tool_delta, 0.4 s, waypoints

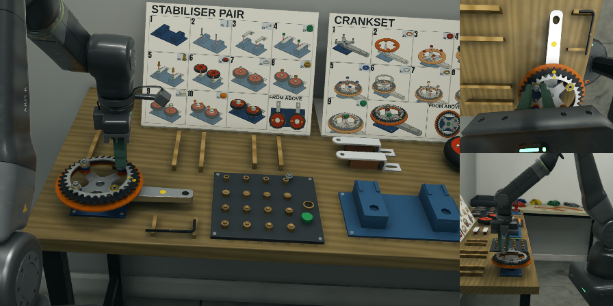R -183 656 904, 0 100 0, 9 0 -100, 18. Base. Camera 737, 3 57 82, 100 -5 0

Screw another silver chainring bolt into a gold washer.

R499500500500500399500 B500501500
